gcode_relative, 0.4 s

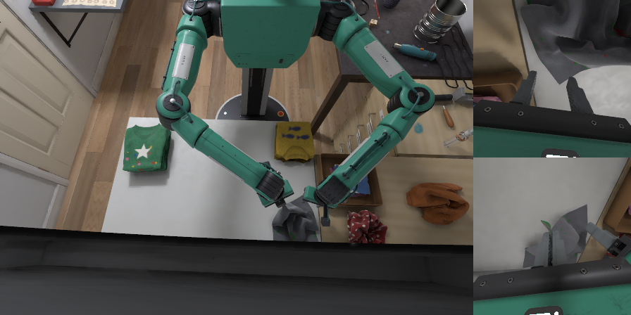R 687 66 106, 0 31 -95, -40 87 28, 3. L 689 196 64, 0 -3 -100, -28 -96 3, 48. Base. Camera 865 -86 970, -37 -2 -93, -2 100 -1

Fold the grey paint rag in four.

T1 G91 G1 X0.3 Y-1.6 Z-0.5 A2.2 B0.0 C0.3 S0.0
T2 G91 G1 X-3.7 Y-16.1 Z-32.5 A1.1 B-0.2 C-1.3 S48.8
